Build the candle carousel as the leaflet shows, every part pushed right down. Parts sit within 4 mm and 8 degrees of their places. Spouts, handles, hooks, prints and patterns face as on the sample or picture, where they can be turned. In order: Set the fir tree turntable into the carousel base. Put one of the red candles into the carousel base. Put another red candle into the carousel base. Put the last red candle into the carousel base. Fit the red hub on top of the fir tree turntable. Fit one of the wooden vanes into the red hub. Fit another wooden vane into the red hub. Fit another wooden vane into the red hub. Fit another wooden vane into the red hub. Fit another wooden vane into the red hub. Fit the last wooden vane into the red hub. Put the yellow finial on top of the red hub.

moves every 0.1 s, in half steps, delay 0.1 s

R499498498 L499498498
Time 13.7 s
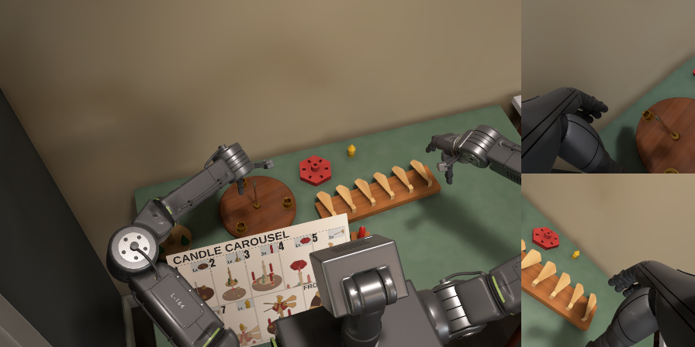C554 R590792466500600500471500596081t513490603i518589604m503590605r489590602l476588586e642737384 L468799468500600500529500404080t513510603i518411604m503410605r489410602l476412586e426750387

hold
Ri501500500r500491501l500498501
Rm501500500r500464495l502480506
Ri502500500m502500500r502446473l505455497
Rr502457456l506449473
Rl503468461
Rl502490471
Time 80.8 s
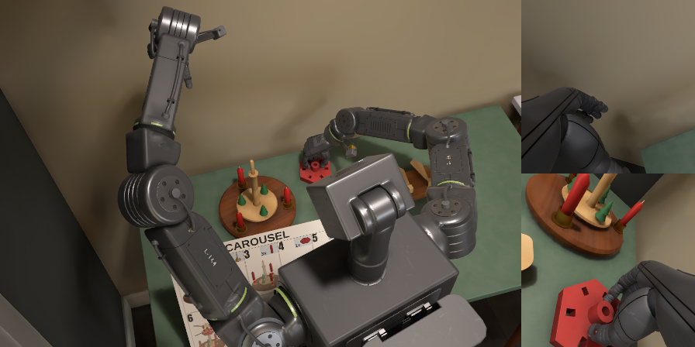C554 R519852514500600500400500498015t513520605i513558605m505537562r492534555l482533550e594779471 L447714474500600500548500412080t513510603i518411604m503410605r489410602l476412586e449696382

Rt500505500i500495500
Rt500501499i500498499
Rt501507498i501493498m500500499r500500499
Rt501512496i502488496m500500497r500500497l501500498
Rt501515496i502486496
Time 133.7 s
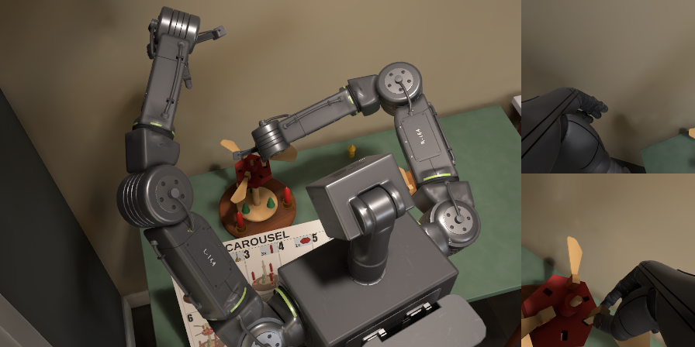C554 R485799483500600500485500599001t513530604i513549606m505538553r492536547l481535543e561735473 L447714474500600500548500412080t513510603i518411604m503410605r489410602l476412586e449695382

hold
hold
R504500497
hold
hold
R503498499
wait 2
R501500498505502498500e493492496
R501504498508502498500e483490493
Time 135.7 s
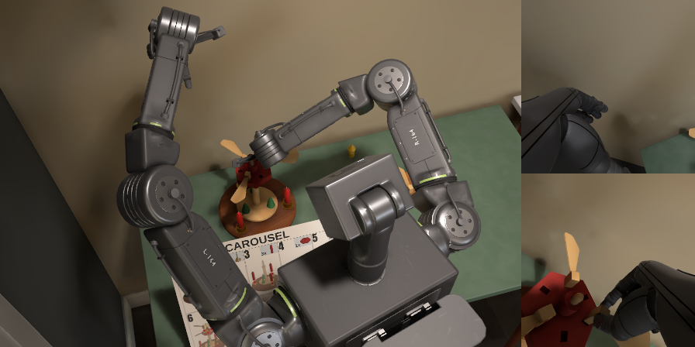C554 R486802483503600507487493599001t513530604i513549606m505538553r492536547l481535543e555728469 L447714474500600500548500412080t513510603i518411604m503410605r489410602l476412586e449696382

hold
Rt503516494i503482492
hold
hold
hold
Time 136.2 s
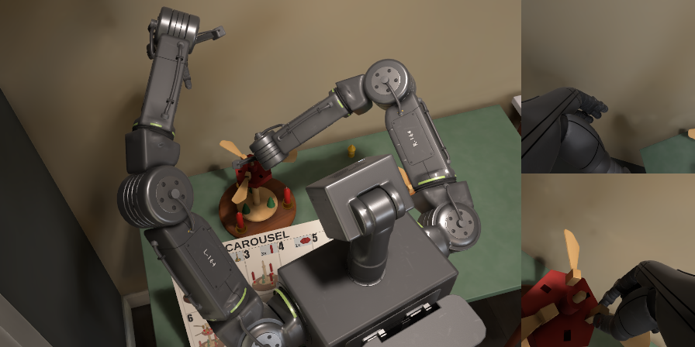C554 R486803483503600507487493599000t513530604i518548606m505538553r492536547l481535543e555727468 L447714474500600500548500412080t513510603i518411604m503410605r489410602l476412586e449696382

hold
R504504497t503520492i499478489e496498498
R506508497t505530485i502470481e495494497
R506514497t506532483i503468479e489492494
R505518498e488494493
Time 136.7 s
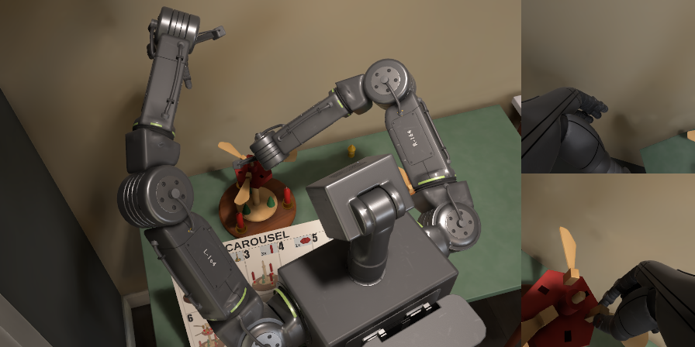C554 R486804483503600507487493599000t513530604i514548605m505538553r492536547l481535543e554726467 L447714474500600500548500412080t513510603i518411604m503410605r489410602l476412586e449695382

R503520499t507533482i507469481e487500495
R503520499
hold
hold
R503506499
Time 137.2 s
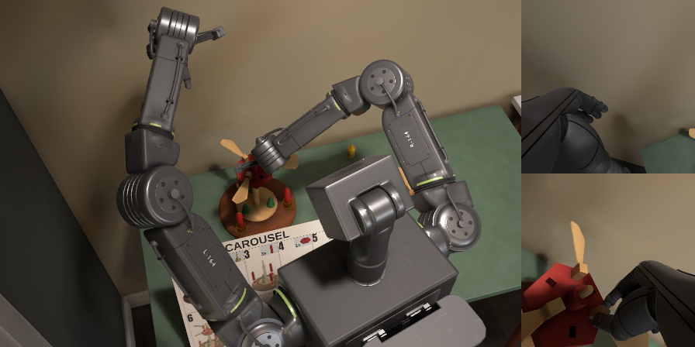C554 R486807483503600507487493599000t514530604i513548605m505537553r492536547l481535543e553725467 L447714474500600500548500412080t513510603i518411604m503410605r489410602l476412586e449696382

hold
hold
R503502499t502518493i503483492
R503498499t501500500i500499500
Rt500499500i499501500
Rt500498500i497501500
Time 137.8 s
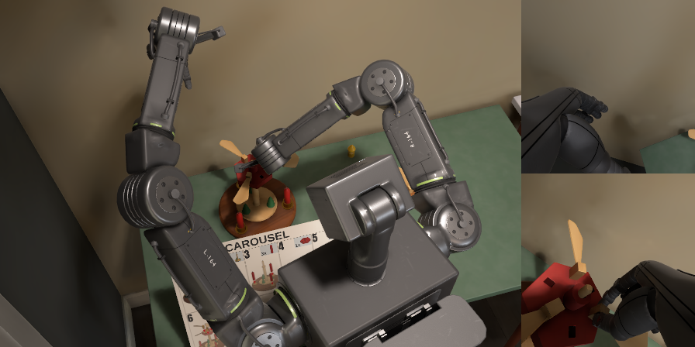C554 R486807483503600507487493599002t514529604i516550606m505537553r492536547l481535543e553725467 L447714474500600500548500412080t513510603i518411604m503410605r489410602l476412586e449696382

Rt500498500i499501500
Rt500498499i499502499
Rt500496500i499503499
Rt500497500
Ri499501500m500500502r500500501l500500501
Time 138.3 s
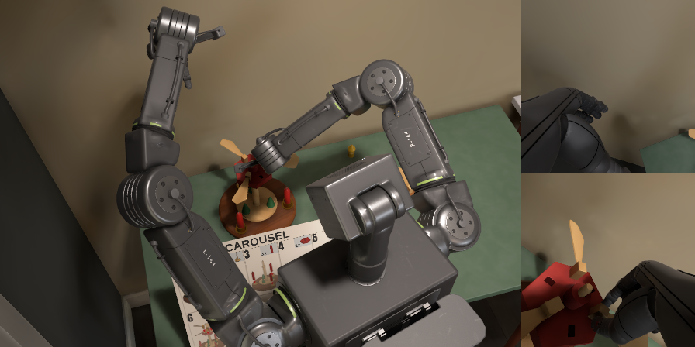C554 R486807483503600507487493599007t514525604i513553605m505537553r492536547l481535543e553725467 L447714474500600500548500412080t513510603i518411604m503410605r489410602l476412586e449696382

Rt499500500m500498504l501498502
R501490498m500499506r500498505l501499504
R501478498m500500503r500499503l500499503
R503458499502496501500i500500501m500500502l500500502
R505438498500492500500t500499500i500502500m500500502r500500502l500500501
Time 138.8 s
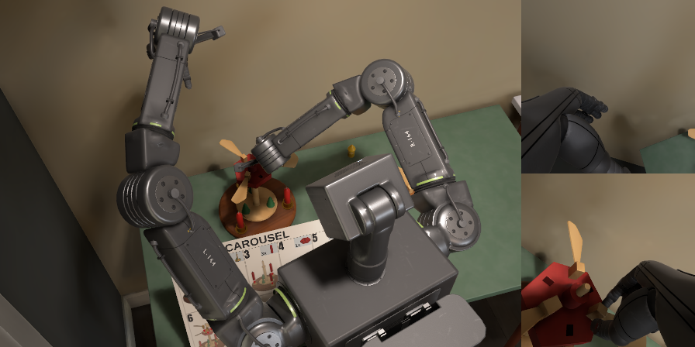C554 R486805483503600507487493599008t513525604i513554605m505536558r492535551l482533547e554724466 L447714474500600500548500412080t513510603i518411604m503410605r489410602l476412586e449696382

R523426499500474500500t500497500i500503500l500500501
R550424500497452501500m500500502l500500501e608458502
R583446502497432501500m500500502r500500502l500500501e658478511
R613484502495418502500m500500502l501500501e700528523
R632524501495412502500l501500501e723584522
